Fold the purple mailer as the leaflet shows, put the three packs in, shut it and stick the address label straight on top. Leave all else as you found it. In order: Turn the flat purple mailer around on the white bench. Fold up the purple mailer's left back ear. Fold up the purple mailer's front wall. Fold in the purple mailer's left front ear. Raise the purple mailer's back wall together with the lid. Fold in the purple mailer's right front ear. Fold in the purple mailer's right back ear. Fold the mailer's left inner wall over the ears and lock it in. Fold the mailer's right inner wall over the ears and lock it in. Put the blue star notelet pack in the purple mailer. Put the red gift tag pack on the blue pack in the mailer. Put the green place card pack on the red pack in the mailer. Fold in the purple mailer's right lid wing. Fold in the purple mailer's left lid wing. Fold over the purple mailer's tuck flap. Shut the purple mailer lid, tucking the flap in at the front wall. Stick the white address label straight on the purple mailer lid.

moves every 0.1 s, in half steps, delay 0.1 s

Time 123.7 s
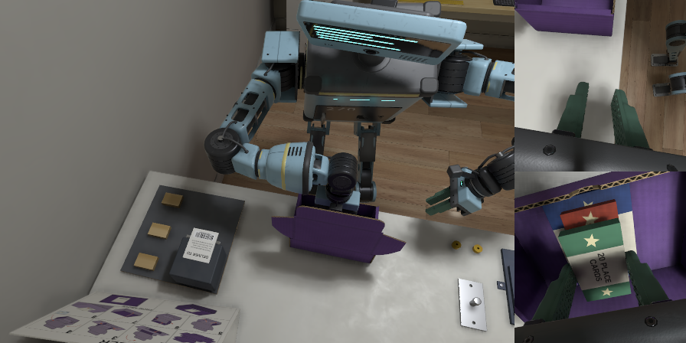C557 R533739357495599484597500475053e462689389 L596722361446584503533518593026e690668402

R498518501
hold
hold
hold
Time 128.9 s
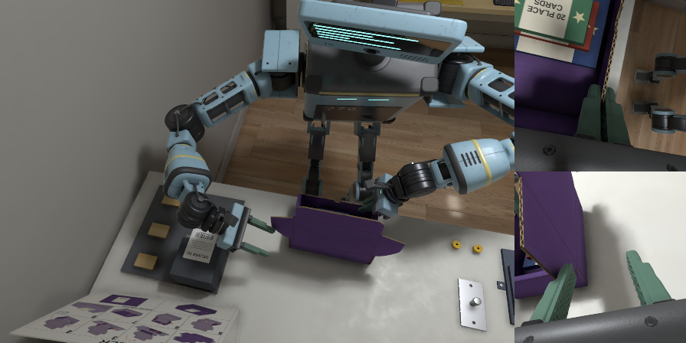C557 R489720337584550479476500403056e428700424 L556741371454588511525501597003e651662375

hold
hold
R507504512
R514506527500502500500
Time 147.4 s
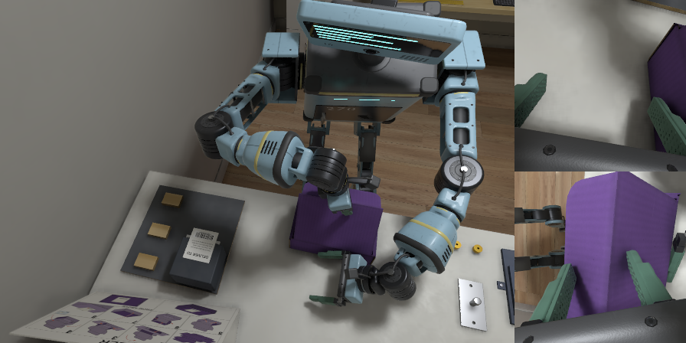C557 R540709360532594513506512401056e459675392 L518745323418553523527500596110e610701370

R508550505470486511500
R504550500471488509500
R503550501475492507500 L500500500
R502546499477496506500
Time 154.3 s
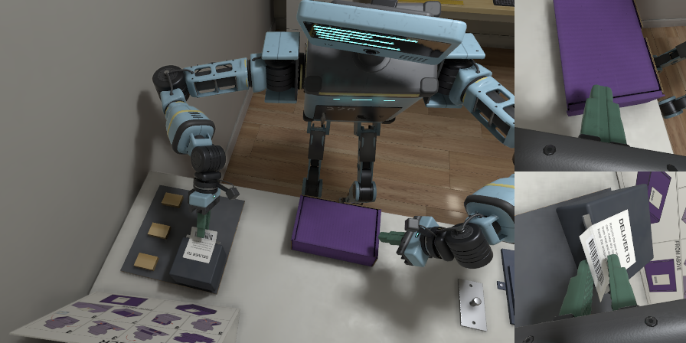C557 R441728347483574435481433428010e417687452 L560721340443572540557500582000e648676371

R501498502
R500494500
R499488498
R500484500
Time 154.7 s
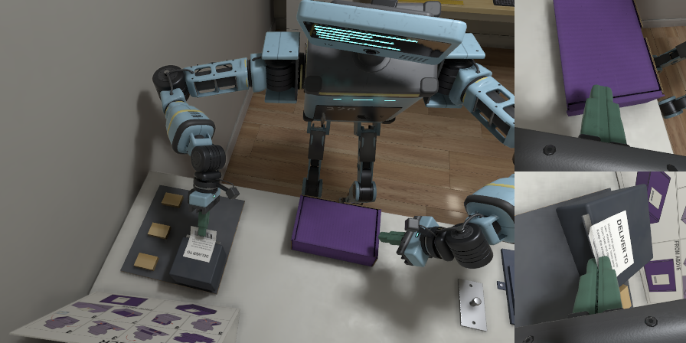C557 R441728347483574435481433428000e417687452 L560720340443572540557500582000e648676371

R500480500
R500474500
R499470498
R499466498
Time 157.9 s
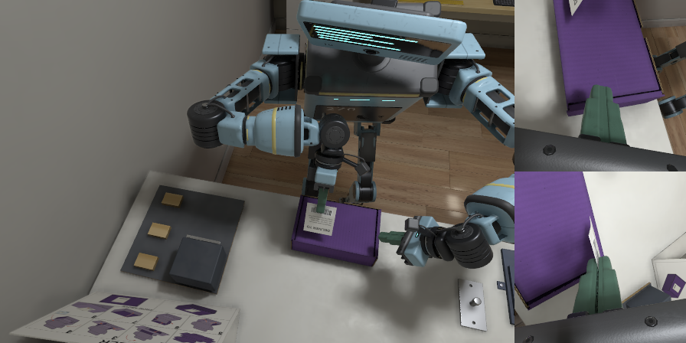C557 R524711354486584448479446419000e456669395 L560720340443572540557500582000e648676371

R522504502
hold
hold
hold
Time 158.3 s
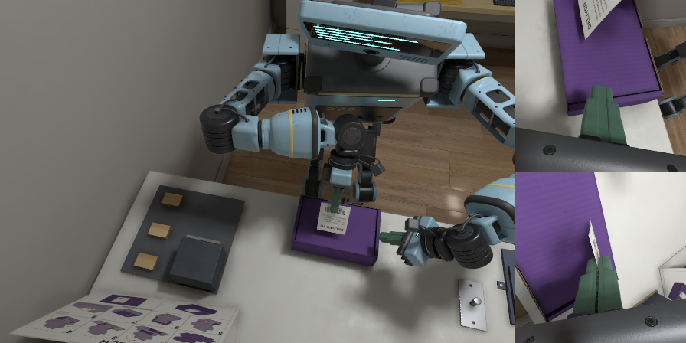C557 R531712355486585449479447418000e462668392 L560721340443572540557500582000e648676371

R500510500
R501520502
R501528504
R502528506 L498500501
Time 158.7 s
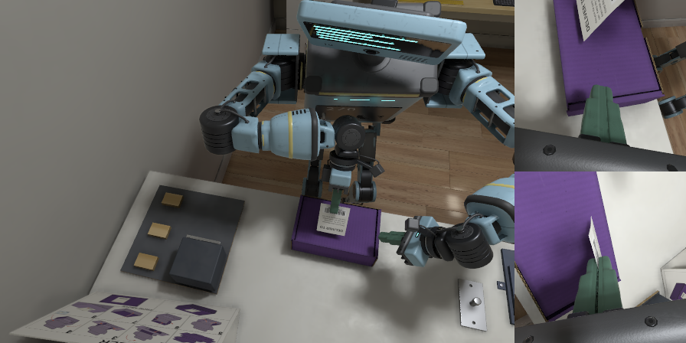C557 R531715355486585449479447418000e462670391 L560720340443572540557500582000e648676371

R503526514 L487502505
R505522519 L471502513
R504522522 L443506525
R504522522 L421508534
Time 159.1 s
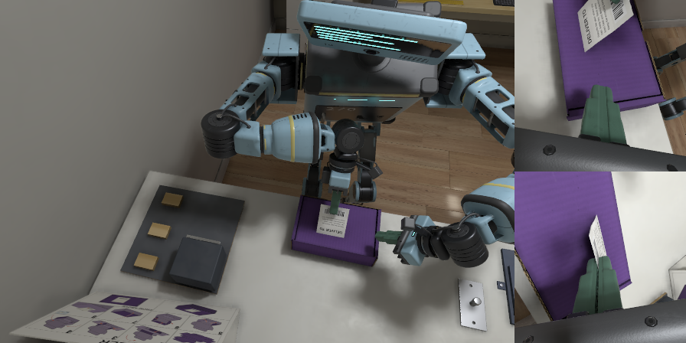C557 R532720358486585449479447418000e462672391 L557721341443572540557500582000e646676371

R504524518 L409518538e445500488
R504524516 L412526539e443498491
R504524511 L427536533e450508493
R503524508 L445542525e464522494
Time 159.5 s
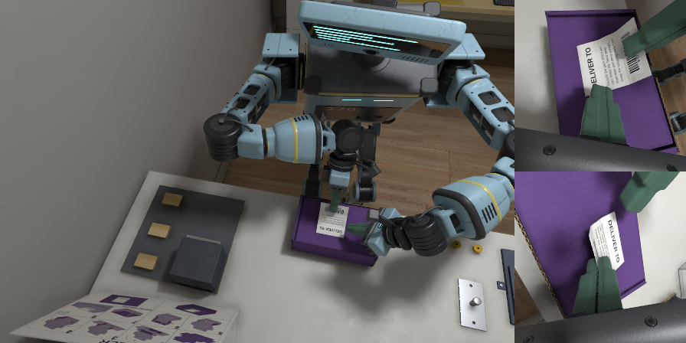C557 R533725361486585449479447418000e463675390 L539724349443572540557500582000e636676369

R501522504 L468538516
R501518504 L486528507
R501508502 L495518504498500501500
L499520503
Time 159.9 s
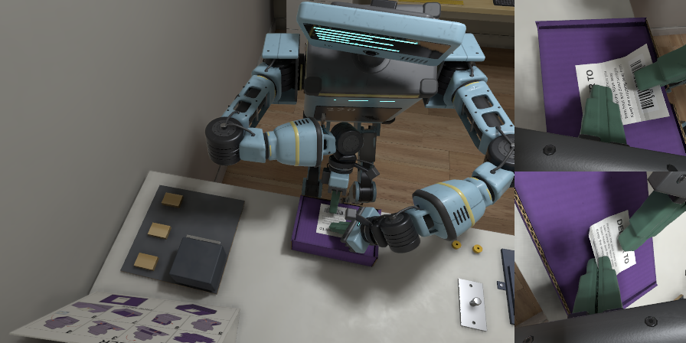C557 R533730363486585449479447418000e464678389 L531732353443572540557500582000e630680368

hold
hold
hold
L501514502
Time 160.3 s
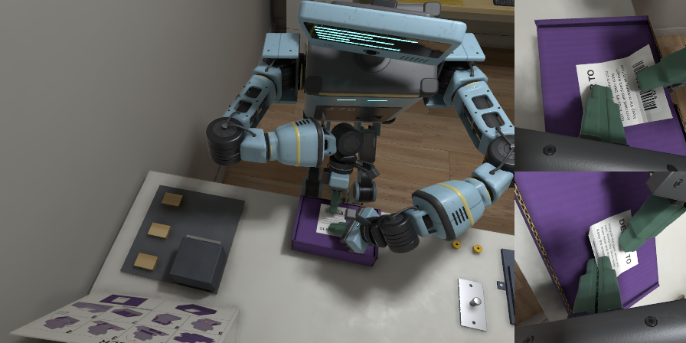C557 R533730363486585449479447418000e464678389 L531733353442572540557501582000e630681368

hold
R497500499
hold
hold
R497500499499500498514
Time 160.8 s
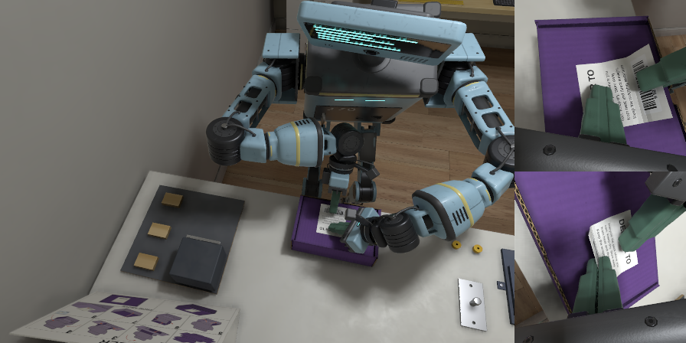C557 R533730363486585449479447418000e464678389 L531733353442571539557501582000e630681368

hold
hold
hold
R499500498
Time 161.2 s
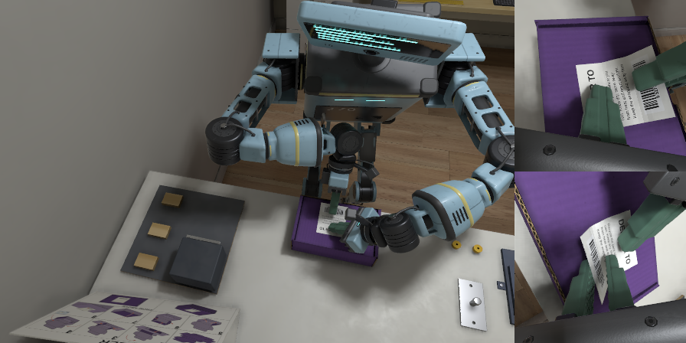C557 R533730363486585448479447418014e464678389 L531733353442571539557501582000e630681368

hold
R501498504
R502500512
R503500520
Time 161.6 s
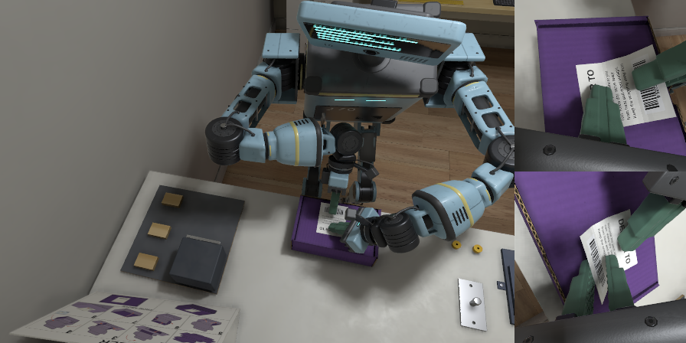C557 R533730363486585449479447418014e464678389 L531733353442571540557501582000e630681368

R505500526e508492497
R494490530506500498500
R473474531516500496500
R447464530522500496507
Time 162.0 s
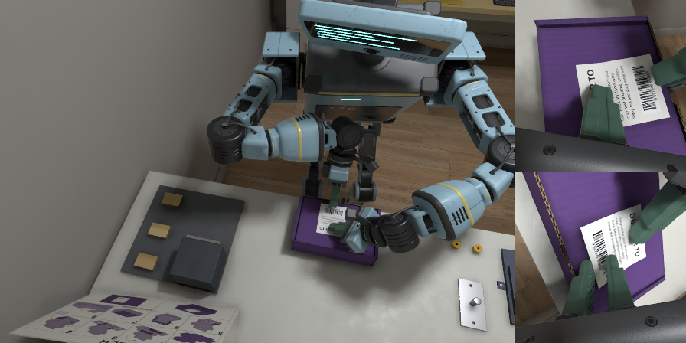C557 R533729369487585449479448417014e464676389 L531733353442571539557501582000e630681368

R425462523522500496500
R411466518521500494514 L501508502
R403468515521500494500 L501498504
R405470514520500497510e417496582 L503490514
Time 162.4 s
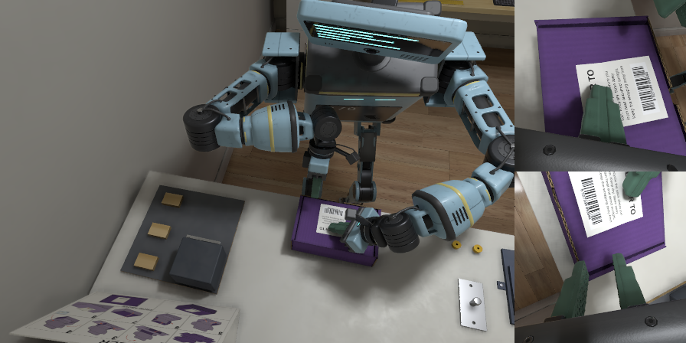C557 R519721374491593464477463410030e447675400 L531733353442571540557501582000e630681368

R411472512520500497500 L507488531
R425474511516500496500 L513490542
R447484507510500498500 L514496544
R470492505506500500500 L509504537
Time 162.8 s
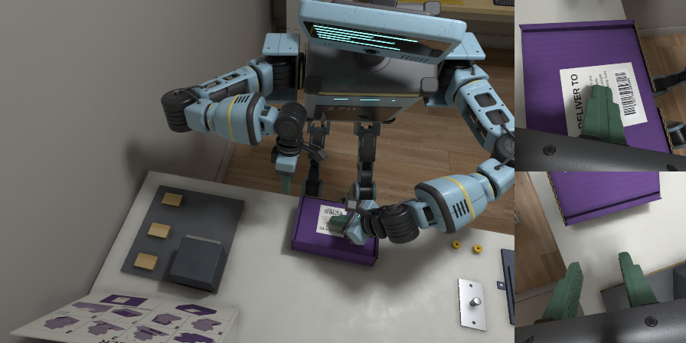C557 R500715377495597477476476406040e432675417 L532731359443572539557500582000e634678368

L506512523
R497500499 L505516513
L502516506
L501512502
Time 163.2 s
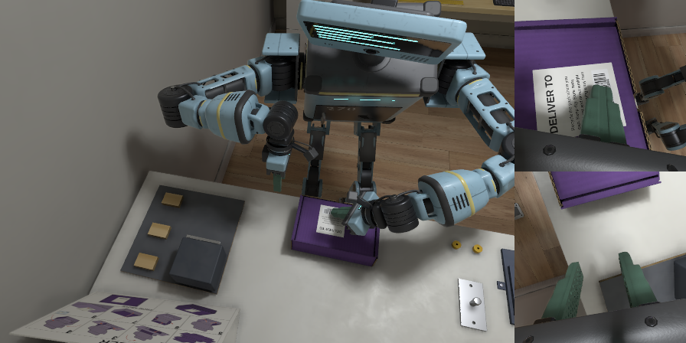C557 R496714378495598480476479405040e430675420 L534733365443572540557500582000e637678369

hold
hold
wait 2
R502500499
hold
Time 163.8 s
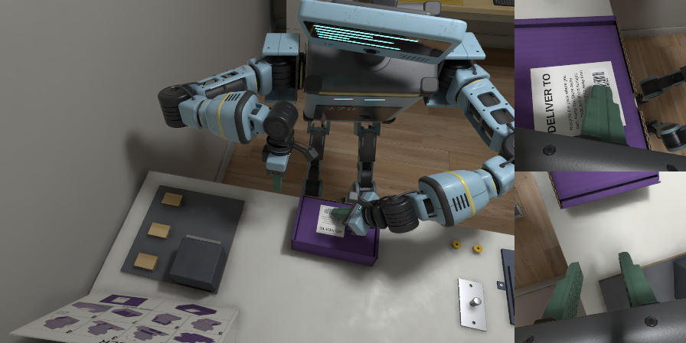C557 R496714378495598480476479405040e430675420 L534733365443572540557501582000e637679369

hold
hold
L502496499
L506478498
L523452492e521470505
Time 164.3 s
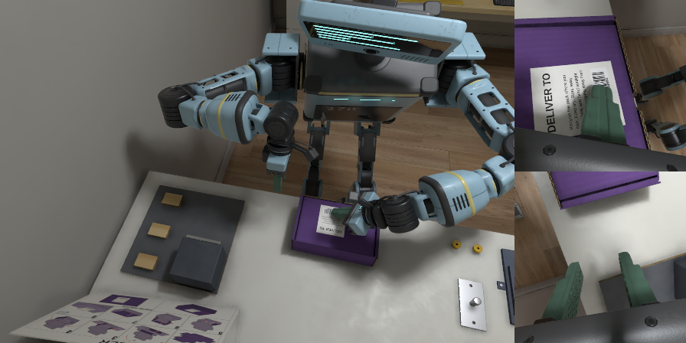C557 R496714378495598480476479405040e430675419 L535732365443572540557500582000e638678369

L546440487500500500516e539462513
L571448478
L588464472500500500524
L595472469
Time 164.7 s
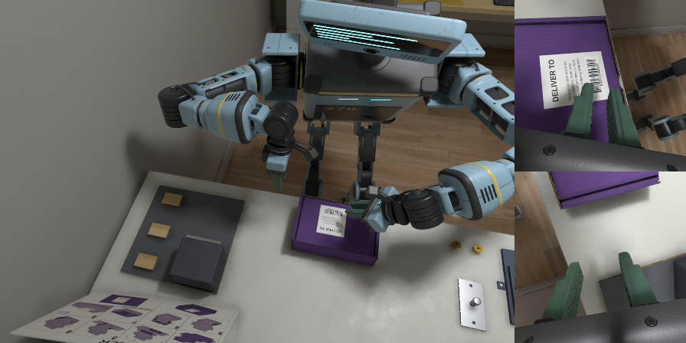C557 R496714378495598480476479405040e430675420 L546722361443572539557500582023e645672371

L595472469502500499509
L591474470e556496524
L586476473500500500504e550492524
L563482481
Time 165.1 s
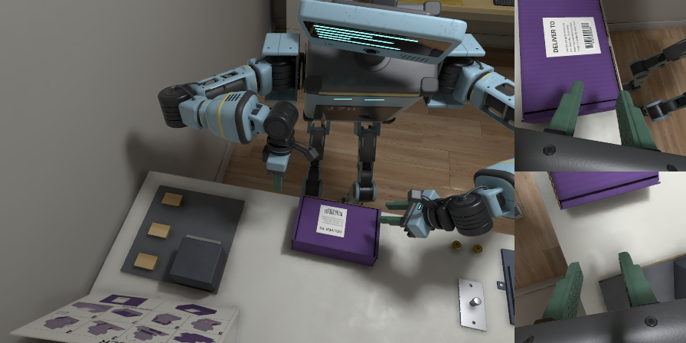C557 R496714378495598480476479405040e430675420 L566716354443572539557500582040e660672376

L540490487
R500502500 L517496494
hold
L500500500
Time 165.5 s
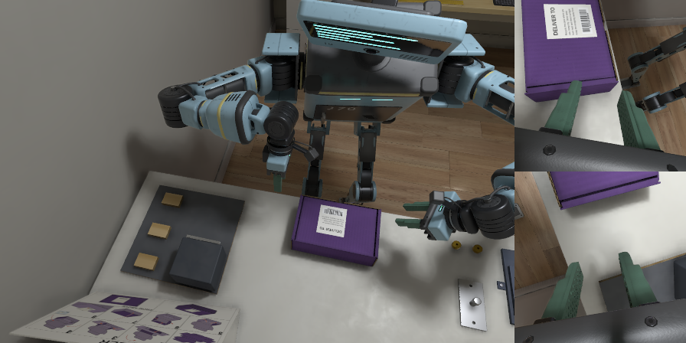C557 R496714378495598480476479405040e430675420 L574713352443572539557500582040e665672379

hold
hold
hold
hold
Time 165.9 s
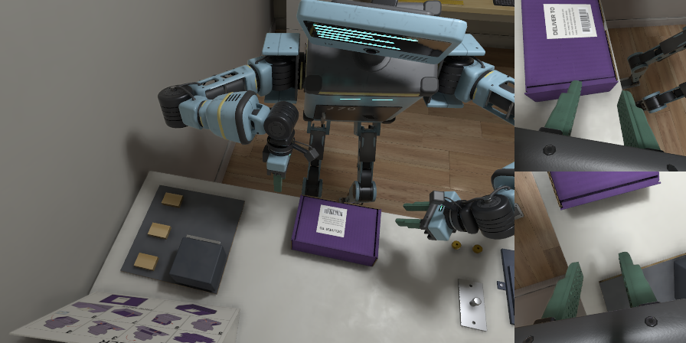C557 R496714378495598480476479405040e430675419 L574713352443572539557500582040e665672379

hold
hold
hold
hold
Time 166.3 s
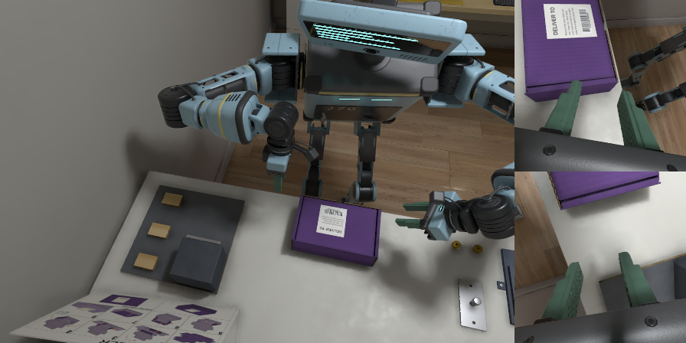C557 R496714378495598480476479405040e430675419 L574713352443572539557500582040e665672379

done
